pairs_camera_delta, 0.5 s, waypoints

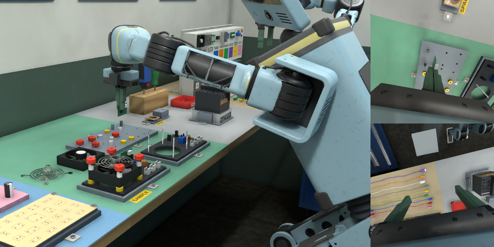R 328 -327 1854, -4 96 28, -46 23 -86, 110. L -214 -59 1500, -4 96 28, 88 16 -44, 0. Base. Camera 470, 4 -96 -28

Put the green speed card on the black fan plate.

R: position x=+0 y=+0 z=-1 | L: position x=+130 y=+19 z=-69 rotation rx=+0.2 ry=-0.4 rz=-0.4 grip=-1 | base forward=+0 left=+0 turn_left=+0.0
